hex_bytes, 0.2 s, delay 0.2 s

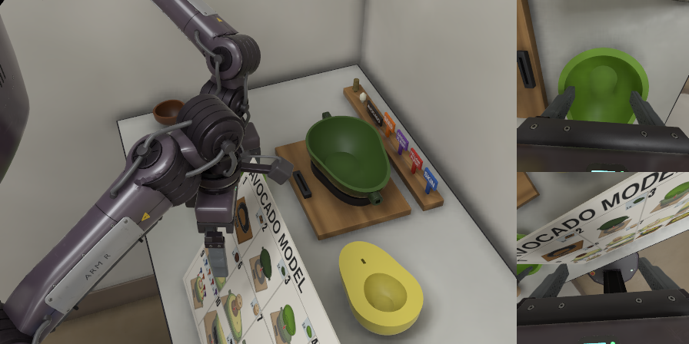R -83 712 571, 0 100 0, -5 0 -100, 110. L -94 873 839, -2 100 6, -95 0 -30, 86. Base. Camera 955, -3 71 70, 100 5 0

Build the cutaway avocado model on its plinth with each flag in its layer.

80080080080080080000080380480E800800800000800800800
